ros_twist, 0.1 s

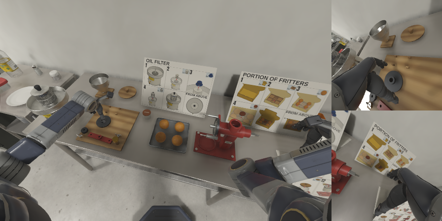R 358 -475 1071, 0 0 -100, 91 -42 0, 96, tips 15 -12 123, 21 106 124, 4 106 125, -13 107 122, -28 104 102. L 600 357 907, -2 -6 -100, -86 -51 5, 96, tips 15 9 124, 24 -103 125, 6 -103 125, -10 -40 66, -21 -39 59. Base. Head 0 50. Camera 111 1 1524, 64 0 -77, 0 -100 0

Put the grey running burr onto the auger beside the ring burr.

right_twist: {linear: {x: 0.000, y: 0.000, z: 0.000}, angular: {x: 0.00, y: 0.00, z: 0.00}}
right_gripper: {position: 0.096}
right_thumb: {thumb_x: 0.000, thumb_y: 0.000, thumb_z: 0.000}
right_index: {index_x: 0.000, index_y: 0.000, index_z: 0.000}
right_middle: {middle_x: 0.000, middle_y: 0.000, middle_z: 0.000}
right_ring: {ring_x: 0.000, ring_y: 0.000, ring_z: 0.000}
right_little: {little_x: 0.000, little_y: 0.000, little_z: 0.000}
left_twist: {linear: {x: 0.007, y: 0.038, z: -0.053}, angular: {x: 0.20, y: -0.06, z: -0.01}}
left_gripper: {position: 0.096}
left_thumb: {thumb_x: 0.000, thumb_y: 0.000, thumb_z: 0.000}
left_index: {index_x: 0.000, index_y: 0.000, index_z: 0.000}
left_middle: {middle_x: 0.000, middle_y: 0.000, middle_z: 0.000}
left_ring: {ring_x: 0.000, ring_y: 0.000, ring_z: 0.000}
left_little: {little_x: 0.000, little_y: 0.000, little_z: 0.000}
cmd_vel: {linear: {x: 0.000, y: 0.000}, angular: {z: 0.00}}
head: {pan: 0.00, tilt: 0.00}
